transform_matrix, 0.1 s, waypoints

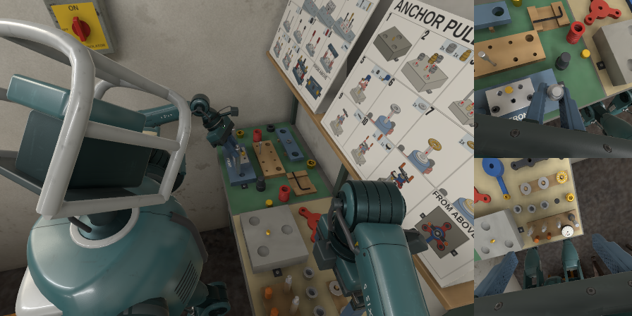R 383 -97 1122, 0 0 -100, 0 -100 0, 110. L 294 435 961, 50 -27 -82, -46 -89 0, 19. Base. Camera 202 -268 1605, 9 72 -69, 99 -16 -3
right matrix: 1.000 -0.002 0.000 0.383 -0.002 -1.000 0.000 -0.097 0.000 0.000 -1.000 1.122; gripper: 0.110
left matrix: 0.729 -0.464 0.503 0.294 -0.379 -0.886 -0.267 0.435 0.570 0.004 -0.822 0.961; gripper: 0.019
base: 0.000 0.000 0.000

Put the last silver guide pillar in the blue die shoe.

right matrix: 1.000 -0.002 0.000 0.383 -0.002 -1.000 0.001 -0.097 0.000 -0.001 -1.000 1.122
left matrix: 0.730 -0.455 0.510 0.306 -0.371 -0.891 -0.263 0.428 0.574 0.003 -0.819 0.961; gripper: 0.009
